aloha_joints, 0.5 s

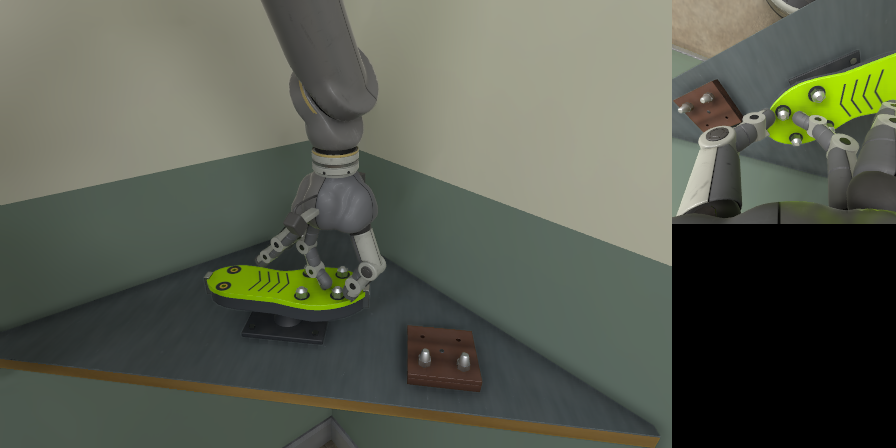R joints -5 40 11 110 -23 37 -97, 558 127 106, 0 0 -100, -38 92 0, 23, tips 0 -24 176, 30 123 158, 0 22 178, -30 124 157. Torso joints 877. Base. Camera 294 -288 461, 47 75 -47, 84 -54 -1
[-0.090, 0.693, 0.196, 1.912, -0.407, 0.645, -1.685, 0.15, 0.000, -0.024, 0.176, 0.030, 0.123, 0.158, 0.000, 0.022, 0.178, -0.030, 0.124, 0.157, 0.877, 0.000, 0.000, 0.000]

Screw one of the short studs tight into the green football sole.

[-0.079, 0.696, 0.206, 1.914, -0.420, 0.643, -1.724, 0.09, 0.000, -0.019, 0.176, 0.030, 0.124, 0.157, 0.000, 0.017, 0.178, -0.030, 0.123, 0.158, 0.877, 0.000, 0.000, 0.000]
